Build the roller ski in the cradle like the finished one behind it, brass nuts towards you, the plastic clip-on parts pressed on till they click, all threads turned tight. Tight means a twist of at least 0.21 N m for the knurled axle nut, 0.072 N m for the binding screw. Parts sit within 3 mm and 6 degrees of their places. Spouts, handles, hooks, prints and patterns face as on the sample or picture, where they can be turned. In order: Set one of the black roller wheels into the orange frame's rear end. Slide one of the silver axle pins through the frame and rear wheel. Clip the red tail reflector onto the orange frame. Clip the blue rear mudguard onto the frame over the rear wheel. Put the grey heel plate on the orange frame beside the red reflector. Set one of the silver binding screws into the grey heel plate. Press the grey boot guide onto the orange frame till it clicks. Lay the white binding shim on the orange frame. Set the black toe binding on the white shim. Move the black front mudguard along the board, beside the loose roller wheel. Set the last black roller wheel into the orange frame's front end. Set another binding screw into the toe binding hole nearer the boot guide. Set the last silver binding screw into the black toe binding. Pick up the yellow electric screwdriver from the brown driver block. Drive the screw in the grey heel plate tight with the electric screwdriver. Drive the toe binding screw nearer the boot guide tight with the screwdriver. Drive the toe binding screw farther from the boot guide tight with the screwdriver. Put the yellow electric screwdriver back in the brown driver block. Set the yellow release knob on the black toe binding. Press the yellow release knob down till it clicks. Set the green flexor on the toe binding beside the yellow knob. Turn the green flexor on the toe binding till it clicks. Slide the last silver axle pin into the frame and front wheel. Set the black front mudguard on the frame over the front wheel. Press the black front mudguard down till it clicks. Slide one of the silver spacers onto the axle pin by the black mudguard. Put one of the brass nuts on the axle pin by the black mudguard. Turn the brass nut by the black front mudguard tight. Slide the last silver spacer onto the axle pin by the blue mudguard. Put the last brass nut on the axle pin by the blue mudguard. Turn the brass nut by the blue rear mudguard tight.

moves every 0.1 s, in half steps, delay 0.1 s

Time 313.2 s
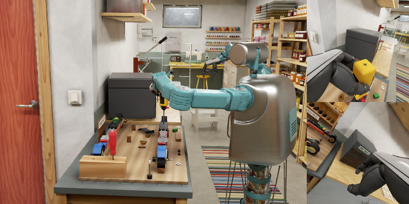C512 R592568784483598506407482531021t515522625i515572626m506544574e685561788 L515584695549565558575502434038t516484625i524430625m506432625e531566582

L502494501
hold
hold
hold
L502496501500502500500e501494498
L503496499500498500500e503488497
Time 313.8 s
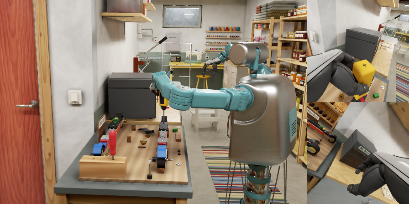C512 R592568784483598506407482531021t515522625i515572626m506544574e685561788 L515583695549566557575501434038t515483625i524430625m506432626e531565583

L503496499500492500500e504492493
L503496497501488503500e506492489
L501496496501484503500
L501494498502484501500t496479495m501508498
L503496497500484500500
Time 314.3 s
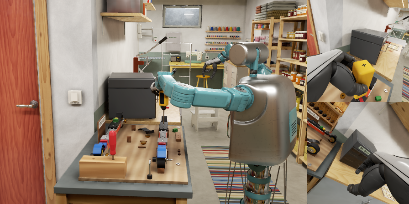C512 R592568784483598506407482531021t515522625i515572626m506544574e685561788 L516583695542566563583501444037t511482624i524429625m506430626e532563581

L503496497500484500500t498480496m500510497
L501496498501486503500
L500494500501492503500t501481496i499510498
L500494500501496503500
L500494500
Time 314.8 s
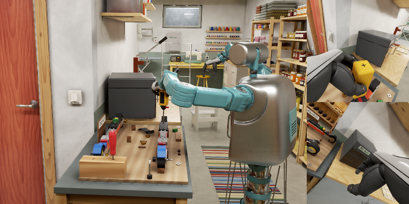C512 R592568784483598506407482531021t515522625i515572626m506544574e685561788 L516582695534566567589501453037t509481624i524430625m507429627e533561580

L501492498t505481497m500512496
L501490498t507481497
hold
Lt507480496m499511496
L500498500
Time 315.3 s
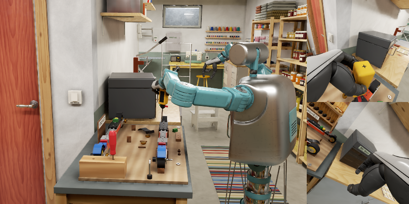C512 R592568784483598506407482531021t515522625i515572626m506544574e685561788 L516581695534566567589502454037t509482624i525431625m508430627e533561579

Lt507479496
hold
L499496497500498500500
L497490495
L489486477500490500500t506479496
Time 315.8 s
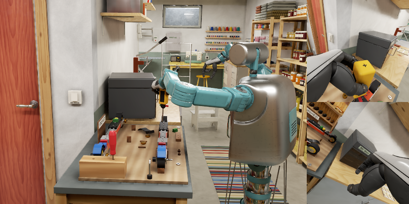C512 R592568784483598506407482531021t515522625i515572626m506544574e685561788 L516580695533566568589502455037t512482624i525430625m508430626e533561579

L475484454500480500500
L462488431501472498500
L453496417501466498500
L450500410498464499500
L448502407498462499500
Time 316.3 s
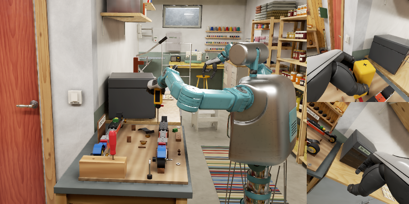C512 R592568784483598506407482531021t515522625i515572626m506544574e685561788 L506578679518565574597501476037t514482624i525430626m508431626e539564570

L446500407498462499500
L446502407500462500500
L446502407500460500500
L448502409498460499500
L448500409498462499500
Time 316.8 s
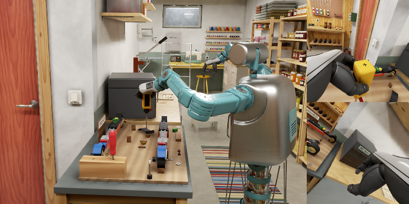C512 R592568784483598506407482531021t515522625i515572626m506544574e685561788 L491579655491566575599501511037t515482624i525430626m508431626e549569559

L447502411498462499500
L449500412499462502500
L453500417499464502500
L456500422500466500500t505479496m499510497
L458500429498468499500
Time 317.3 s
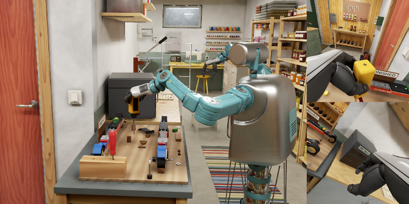C512 R592568784483598506407482531021t515522625i515572626m506544574e685561788 L477579631467566567590501543037t515482624i525430626m507431626e555572554

L459500432498470499500
L459502434500470500500
L459500432500470500500
L459500432500470500500
L460500434500470500500
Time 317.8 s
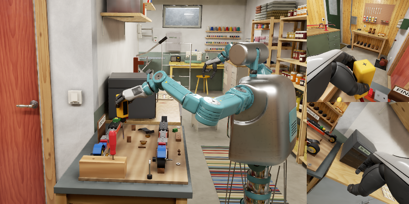C512 R592568784483598506407482531021t515522625i515572626m506544574e685561788 L465580613450567556575501566037t516482625i525430626m507431626e556573553

L460500434500470500500i498511497
L459500434497472501500
L459500434497472501500
L459500434500470500500
L460498434500470500500
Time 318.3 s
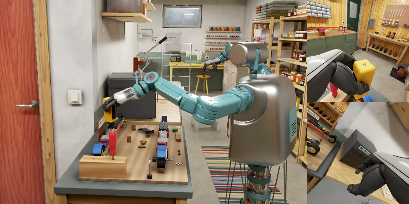C512 R592568784483598506407482531021t515522625i515572626m506544574e685561788 L453580594438567540555501583037t516483625i524430625m507431626e554572554

L460500434500470500500
L459500434500470500500
L461502439500472500500t502479496m499509497e477488520
Re503496497 L469506448497476501500e482486517
L478510463497482501500e486492512
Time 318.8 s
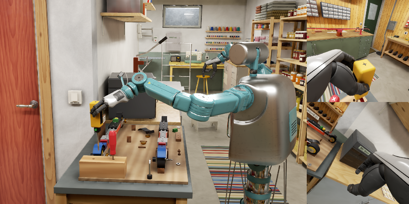C512 R592568784483598506407482531021t515522625i515572626m506544574e685561788 L442581577430567523532501595037t516483625i524430625m507431626e548570559

L487510481e492500506
L496508494e496502501
Le498500499
L503498499500498500500
hold
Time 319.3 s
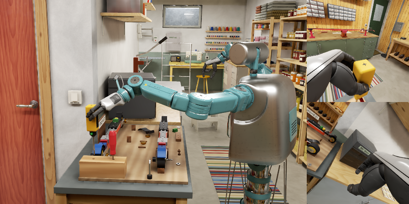C512 R592568784483598506407482531021t515522625i515572626m506544574e685561788 L440583573428567518526502597037t516483625i524430625m506431626e546569561

hold
hold
hold
L502500501t501479496
L502504501499500502500
L502510501
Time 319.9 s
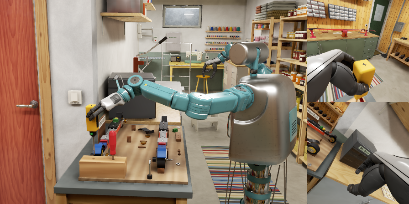C512 R592568784483598506407482531021t515522625i515572626m506544574e685561788 L440584573428567518525502597037t515483624i524430625m506431626e546569561

L502512501497502503500
L502514501
L503516499
L503520499
L502524501
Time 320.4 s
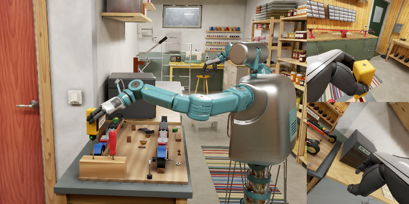C512 R592568784483598506407482531021t515522625i515572626m506544574e685561788 L440588573427566517526504596037t514483624i524430625m506431626e547570560

L500530500
L500540500
L501556498499498497500
L497568497i498509498m499510496
L493554496
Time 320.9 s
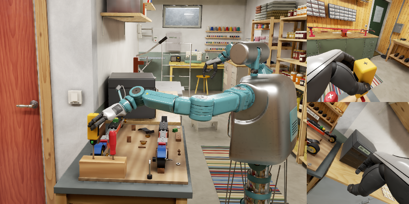C512 R593569784483598506407482531021t515522625i515572626m506544574e685561788 L441597573427566517526504597037t519483625i524430625m506432626e548571559

L503526499
L504510499
L501506498
Lt500479496i500510498
hold
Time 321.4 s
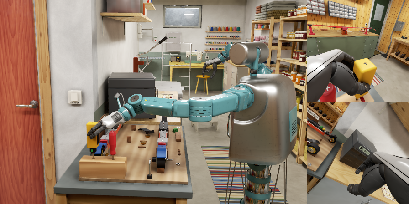C512 R592568784483598506407482531021t515522625i515572626m506544574e685561788 L440603573427566517526503597037t519483625i523430625m506432626e548572559

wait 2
L500498500
L500500500t499489498i500505499m500505498
Lt499500500i499500500m500500501
Lt500501500i500499500m500499500
Lt500501500i500498500m500498500
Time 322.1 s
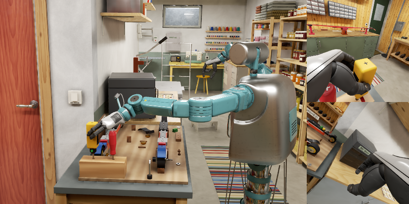C512 R592568784483598506407482531021t515522625i515572626m506544574e685561788 L440603573427566517525504597038t519484625i524430626m506431626e548572559

Lt501501500i500498500m500498499
Lt501502500i500497500m500497500
Lt499507500i500491500m500488499
Lt498508500i500489500m500487500
Lt497505500m500490499
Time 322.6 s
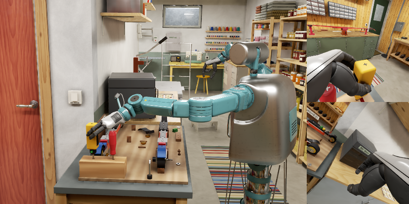C512 R592568784483598506407482531021t515522625i515572626m506544574e685561788 L440603573427566517525504597051t519488625i523423626m506423626e548572559

Lt497500500
hold
hold
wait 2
L502490501
L504480499
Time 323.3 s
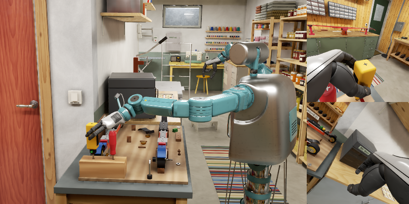C512 R592568784483598506407482531021t515522625i515572626m506544574e685561788 L440603573427566517525504597059t515490625i523416626m506416625e548572559

L507464498
L509450499
L509442499
L509440497
L511446499499502497500
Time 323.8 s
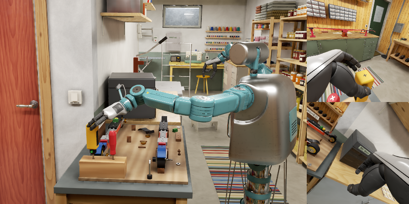C512 R592568784483598506407482531021t515522625i515572626m506544574e685561788 L442591572427566517526504597059t515490625i523416626m506416625e549571558

L512456502495506496500t500497500i500502500m500503500
L514476509490514491500t500495500i500508500m500505500
L514496515488522486500i500510500
L515510520485526482500t500496500i500505500m500505500
L515516520483526482500t500496500i500504500m500505500
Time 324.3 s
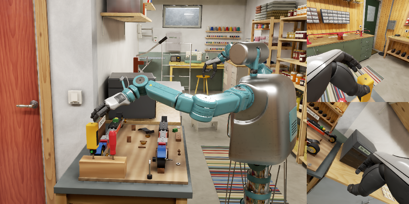C512 R592568784483598506407482531021t515522625i515572626m506544574e685561788 L446585575435573520537508592049t515486625i523424626m506421625e550570557

L514518521483528480500m500505500
L514518521483528480500t500496500
L516518522483528482500i500502500
L517522525483528482500t500491498i500504499m500504499
L524528531483528480500t499499500i501500500m501500500
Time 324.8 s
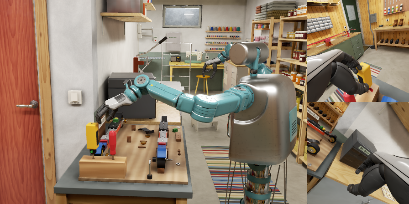C512 R592568784483598506407482531021t515522625i515572626m506544574e685561788 L451590580454586521561513578040t516481625i523427626m506426625e551571557

L531536542483526480500i500499500
L537548548483526482500
L538560550485526482500t500501500i500499500m500499500
L527570538485526480500
L511576523485526480500
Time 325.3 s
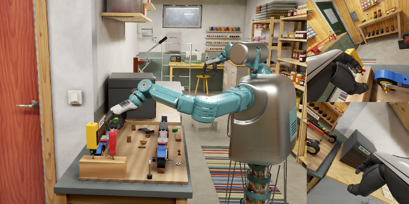C512 R592568784483598506407482531021t515522625i515572626m506544574e685561788 L460602591474595516580512559039t515480625i524427625m507426625e552571556

L501578511485526482500
L499580504485526482500
L497580501485524482500
L497578501485524482500
L497570503488520486500
